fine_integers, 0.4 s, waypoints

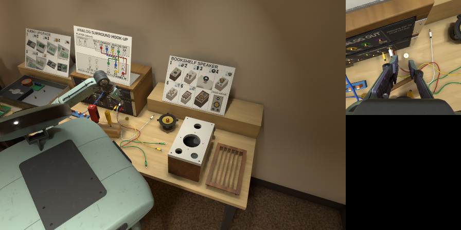R 571 -481 986, 14 -36 -92, -97 -23 -6, 25. Base. Camera -506 -9 1921, 56 -47 -68, -64 -76 1
57078,-48075,98615,22599,-18125,5099,2548,0,0,0

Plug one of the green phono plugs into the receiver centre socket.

45627,-49479,98724,15348,-24142,5743,2550,2,1,0
